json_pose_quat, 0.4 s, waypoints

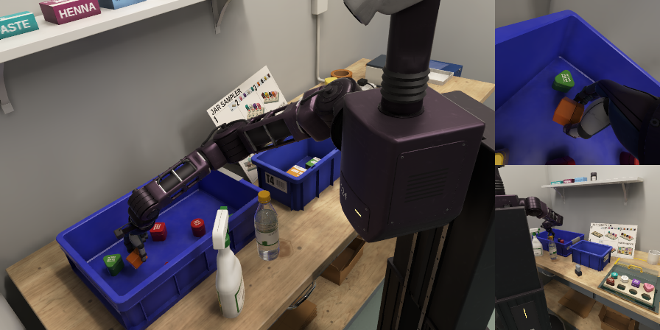R 580 -300 71, 0 23 -97, 53 -83 -19, 36, tips 13 14 105, 20 63 105, 6 63 105, -8 34 52, -17 33 47. Base. Camera 380 502 846, -12 -81 -57, -97 21 -9
{"arm": {"position": [0.580, -0.300, 0.071], "rotation": [0.111, -0.955, -0.272, -0.033], "gripper": 0.036, "thumb": [0.013, 0.014, 0.105], "index": [0.020, 0.063, 0.105], "middle": [0.006, 0.063, 0.105], "ring": [-0.008, 0.034, 0.052], "little": [-0.017, 0.033, 0.047]}, "base": [0.000, 0.000, 0.000]}

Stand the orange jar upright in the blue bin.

{"arm": {"position": [0.557, -0.374, 0.093], "rotation": [-0.038, -0.905, -0.419, 0.064], "gripper": 0.021, "thumb": [0.014, 0.032, 0.101], "index": [0.019, 0.053, 0.104], "middle": [0.005, 0.052, 0.103], "ring": [-0.008, 0.034, 0.049], "little": [-0.018, 0.034, 0.044]}}
